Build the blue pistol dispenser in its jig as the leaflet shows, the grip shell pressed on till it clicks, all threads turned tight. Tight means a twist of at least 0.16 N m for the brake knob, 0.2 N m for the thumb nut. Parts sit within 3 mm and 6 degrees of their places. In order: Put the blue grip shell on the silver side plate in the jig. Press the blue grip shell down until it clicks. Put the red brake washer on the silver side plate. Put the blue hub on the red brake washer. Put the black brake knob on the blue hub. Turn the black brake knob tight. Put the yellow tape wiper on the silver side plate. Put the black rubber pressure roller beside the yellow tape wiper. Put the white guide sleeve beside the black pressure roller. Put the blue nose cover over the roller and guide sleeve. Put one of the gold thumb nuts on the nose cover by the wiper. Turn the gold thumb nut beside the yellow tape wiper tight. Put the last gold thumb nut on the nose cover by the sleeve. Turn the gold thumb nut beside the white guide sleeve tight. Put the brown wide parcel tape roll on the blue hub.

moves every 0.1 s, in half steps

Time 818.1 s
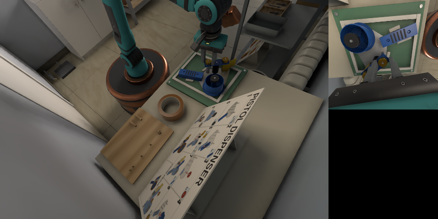C560 R523632374500600499409500541032

R498498500502354500500
R500498500502354500500
R498498500500352500500
R498498502500376500500
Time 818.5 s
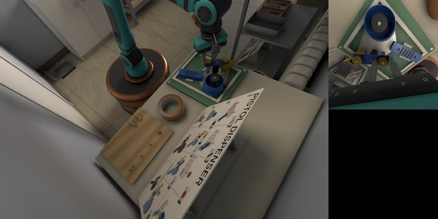C560 R523632374500600500408500461032

R498498500500422500500
R498498502500464502500
hold
R498498502500498500468
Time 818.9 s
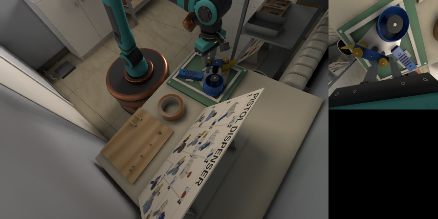C560 R523632374500600500421500439032

hold
hold
hold
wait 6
R498498500500544500500
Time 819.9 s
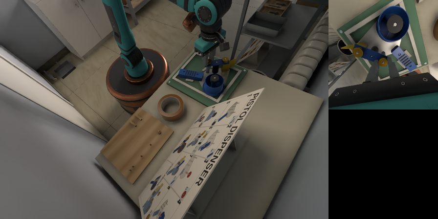C560 R523632374500600500420500440024

R498498500500588500500
R498498500500624500500
R498498500500636500500
R498500500500640500500
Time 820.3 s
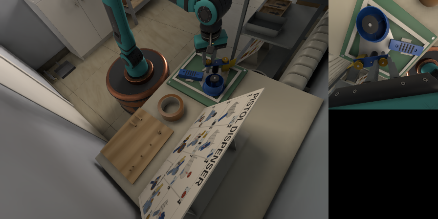C560 R523632374500600500400500501024

R498500500500640500500
R498500500500640500500
R498500500500640502500
R498500500500640502500
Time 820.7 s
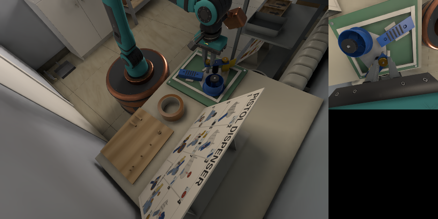C560 R523632374500600500430500572024

R498500500498642502500
R496500501498642500500
R496500503498640500500
R496500503498640500500
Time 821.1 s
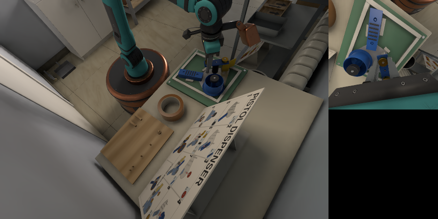C560 R523632374500600500502500600024

R498500502498640500500
R498500502498640502500
R498500502498640502500
R498500502498640502500
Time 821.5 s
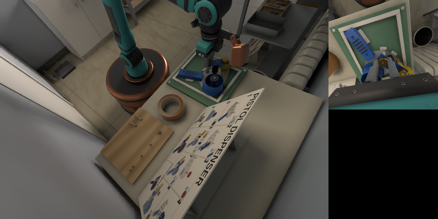C560 R523632374500600500573500569024

R498500502498636500500
R498500502498610500500
R498500502500580502500
R498500502500556502500
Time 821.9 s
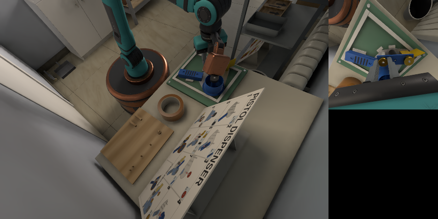C560 R523632374500600500599500516024

R498500502500548502500
R498500502500544502500
R498500502500544500500
R498500502500542500500
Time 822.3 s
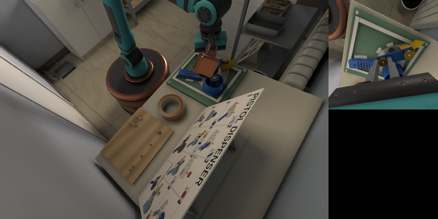C560 R523632374500600500600500491024

R501498504500544500500
R500498502500544502500
R500498502500542502500
R498498502500534500500
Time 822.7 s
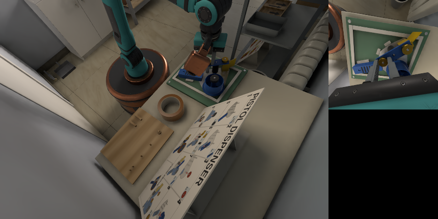C560 R523632374500600500595500468024

R498498502500526500500
R498498502500520500500
R498498500500494500500
hold
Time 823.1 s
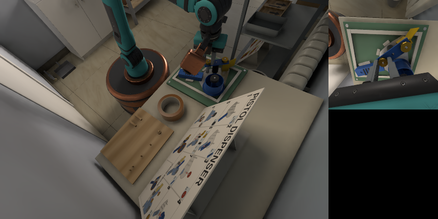C560 R523632374500600500592500462024

hold
hold
hold
R498498502500504500500
R498498502500510500500
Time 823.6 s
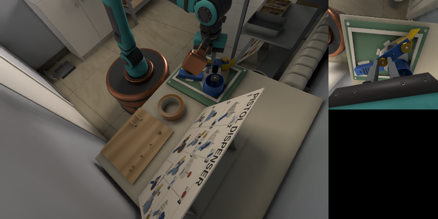C560 R523632374500600500593500464024

hold
R498498500500508500500
hold
hold
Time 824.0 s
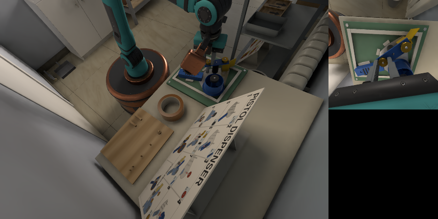C560 R523632374500600500592500461024

R498498502
hold
hold
R498498502500502500512
hold
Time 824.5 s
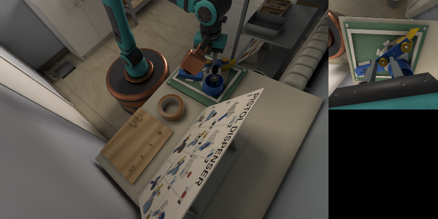C560 R523632374500600500592500460036

hold
hold
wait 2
R498478500
R496460499
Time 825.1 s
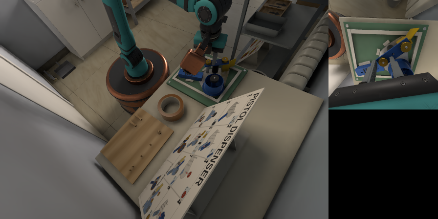C560 R523631374500600500591500460036

R486446492496496501500
R471446485492492502500
R450462473486482501500
R433480460480472500500
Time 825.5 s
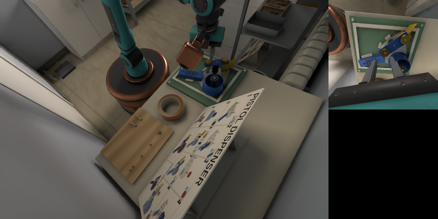C560 R518624371500600496594499465036

R421496452474466501500
R417504451470464502540
R415508449470462502540
R417508451470462502540
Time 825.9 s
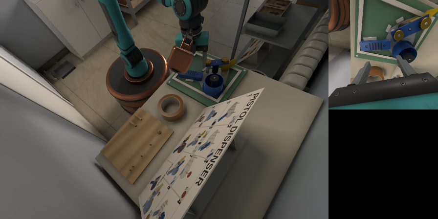C560 R505624363502598481599495485083

R417506449470462502537
R417506449470462502500
R417506449470462502500
R417506451470462502500
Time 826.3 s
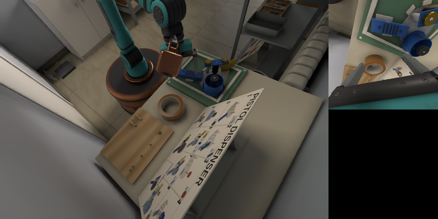C560 R492626354507594466600495508110

R417506451467462500500
R419508450469464500500
R427516451472468501500
R442528452478474500500
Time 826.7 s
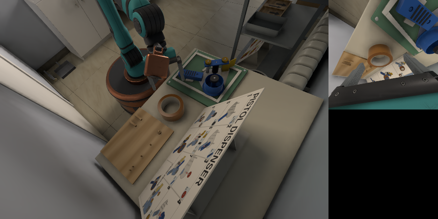C560 R480628346515587454596498528110

R464536460484482501500
R482540469
R495528483
hold
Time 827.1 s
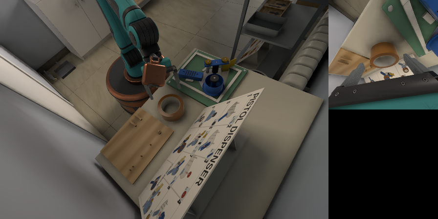C560 R477634340517585450594500534110

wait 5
R500496502
hold
hold
R502508491
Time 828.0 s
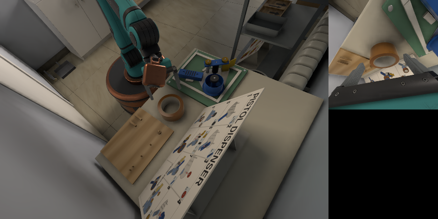C560 R477634340517585450594500533110

R506518480
R511528471
R512532467
R510532469
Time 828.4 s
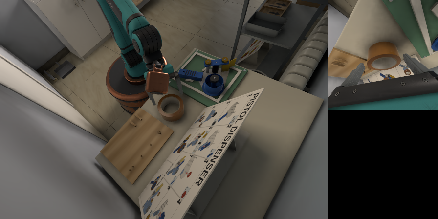C560 R479639336517585450594500533110

R508530470
R509528472
R509526472
R508520478
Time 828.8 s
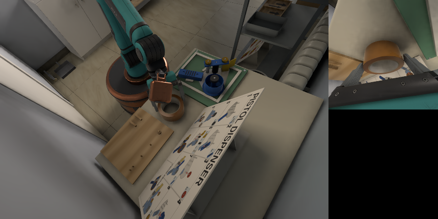C560 R480644331517585450594500533110

R505512485
R502506491
hold
hold
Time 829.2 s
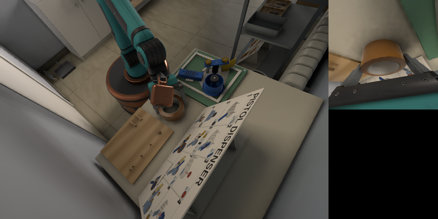C560 R481645329517585450594500533110

R498498502500500500460
R498498502500500500460
R498498502500500500490
R498498502500500500490
R500498502500500500490
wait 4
R498478502
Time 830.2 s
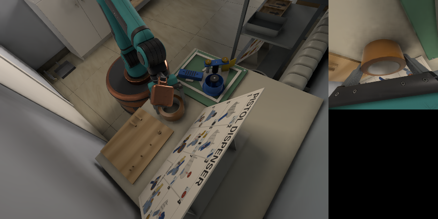C560 R481645329517585450594500533107

R501458504
R512428508
R527412515500496500500
R556414528500490500500
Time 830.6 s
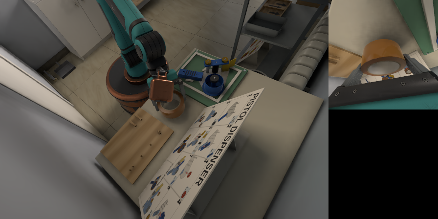C560 R482637330517585450594500534107

R585426541500484500500
R608440551500480500500
R619446557500478498500
R623448558500478498500
